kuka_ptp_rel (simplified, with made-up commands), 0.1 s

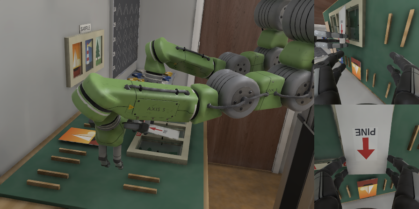R joints -31 -6 75 38 46 -119 -17, 500 79 92, 11 17 -98, 0 98 17, 96, tips 18 -56 147, 18 56 147, -18 56 147, -18 -56 147. L joints 28 11 65 23 103 -152 -43, 532 274 121, 0 -67 -74, 0 74 -67, 108, tips 18 62 147, 18 -62 146, -18 -62 147, -18 62 147. Torso joints 772. Base. Camera 352 924 489, 12 -93 -35, -99 -15 7

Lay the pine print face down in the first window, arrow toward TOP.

R: PTP_REL {A1 -1.47, A2 1.44, A3 -0.84, A4 -1.27, A5 -1.91, A6 -0.59, A7 1.41}
R: GRIP(81.5)
L: GRIP(107.8)
